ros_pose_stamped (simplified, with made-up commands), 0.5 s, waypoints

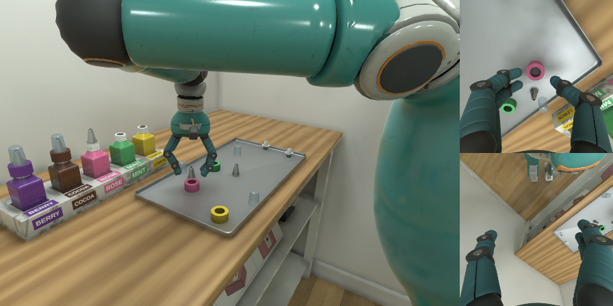R 293 -83 1162, 0 0 -100, 0 100 0, 126, tips 0 -75 146, 12 74 147, -12 74 147. L 377 414 860, 0 1 -100, 16 99 1, 45, tips 0 31 145, 12 -31 147, -12 -30 147. Base. Camera -246 528 1170, 87 -30 -39, -31 -95 3
right_pose: {position: {x: 0.2932, y: -0.0834, z: 1.1618}, orientation: {x: -0.001, y: -1.000, z: 0.000, w: 0.001}}
right_gripper: {position: 0.1261}
right_thumb: {thumb_x: 0.0000, thumb_y: -0.0749, thumb_z: 0.1456}
right_index: {index_x: 0.0115, index_y: 0.0736, index_z: 0.1467}
right_middle: {middle_x: -0.0115, middle_y: 0.0736, middle_z: 0.1467}
left_pose: {position: {x: 0.3775, y: 0.4139, z: 0.8598}, orientation: {x: 0.081, y: 0.997, z: 0.006, w: 0.001}}
left_gripper: {position: 0.0445}
left_thumb: {thumb_x: 0.0000, thumb_y: 0.0312, thumb_z: 0.1455}
left_index: {index_x: 0.0115, index_y: -0.0307, index_z: 0.1468}
left_middle: {middle_x: -0.0115, middle_y: -0.0302, middle_z: 0.1468}
base: {forward: 0.0000, left: 0.0000, turn_left: 0.000}

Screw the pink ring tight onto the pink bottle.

right_pose: {position: {x: 0.2930, y: -0.0835, z: 1.1619}, orientation: {x: -0.001, y: -1.000, z: 0.000, w: 0.001}}
left_pose: {position: {x: 0.3765, y: 0.4146, z: 0.8237}, orientation: {x: 0.081, y: 0.997, z: 0.006, w: 0.001}}
left_gripper: {position: 0.0450}
left_thumb: {thumb_x: 0.0000, thumb_y: 0.0319, thumb_z: 0.1453}
left_index: {index_x: 0.0115, index_y: -0.0303, index_z: 0.1467}
